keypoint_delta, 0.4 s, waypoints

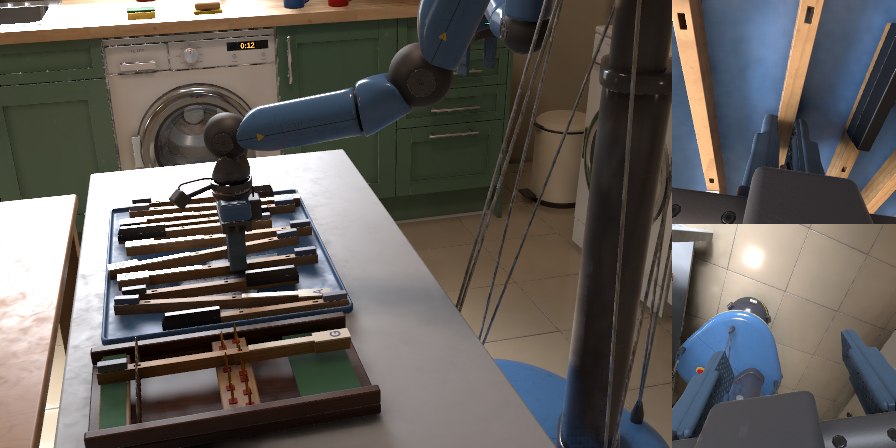R 333 483 1927, 0 100 0, 71 0 70, 94. L -183 629 1210, 0 100 0, 23 0 -97, 13. Base. Camera 658, -1 42 91, 100 2 0

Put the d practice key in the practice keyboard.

R500500500499500499497500500 L500489500497501512503501488 B500500500
